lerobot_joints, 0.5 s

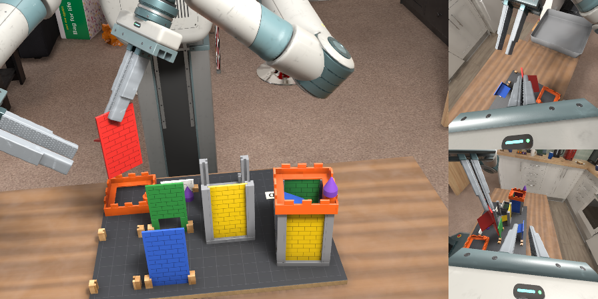R joints 64 28 -30 77 -82 93 -49, 715 -123 300, 1 82 -57, 100 -2 0, 30. L joints 72 15 -49 114 -116 99 29, 604 -59 309, 36 -47 -81, -79 -61 0, 3. Torso joints 707. Camera 1378 104 753, -82 2 -57, 6 100 -5
{"right_j1.pos": 63.9, "right_j2.pos": 27.7, "right_j3.pos": -29.9, "right_j4.pos": 76.8, "right_j5.pos": -82.1, "right_j6.pos": 92.7, "right_j7.pos": -48.8, "right_grip.pos": 24, "left_j1.pos": 71.5, "left_j2.pos": 14.9, "left_j3.pos": -49.3, "left_j4.pos": 113.7, "left_j5.pos": -116.1, "left_j6.pos": 98.7, "left_j7.pos": 28.7, "left_grip.pos": 2, "t1.pos": 707.1}

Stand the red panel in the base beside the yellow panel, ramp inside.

{"right_j1.pos": 63.9, "right_j2.pos": 27.7, "right_j3.pos": -29.9, "right_j4.pos": 76.8, "right_j5.pos": -82.1, "right_j6.pos": 92.7, "right_j7.pos": -48.8, "right_grip.pos": 24, "left_j1.pos": 78.8, "left_j2.pos": 27.5, "left_j3.pos": -57.2, "left_j4.pos": 124.5, "left_j5.pos": -116.3, "left_j6.pos": 100.9, "left_j7.pos": 56.6, "left_grip.pos": 0, "t1.pos": 706.8}
